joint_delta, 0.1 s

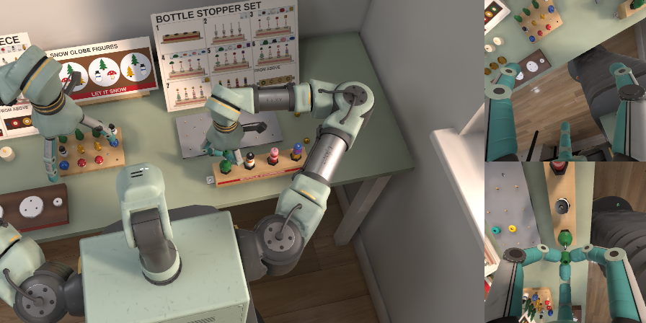R joints 92 46 -91 128 -124 108 82, 388 -187 141, 0 0 -100, -82 57 0, 14, tips 0 -15 132, 13 7 132, -12 7 132. L joints 119 38 -78 117 -103 131 -51, 351 153 375, 0 0 -100, 0 -100 0, 142, tips 0 82 147, 71 -41 147, -71 -41 147. Torso joints 349. Base. Camera -248 -54 1315, 45 -13 -88, -22 -98 3

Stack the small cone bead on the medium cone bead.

R495500498500496497502486t500506496i492494494m507496495 B500500500
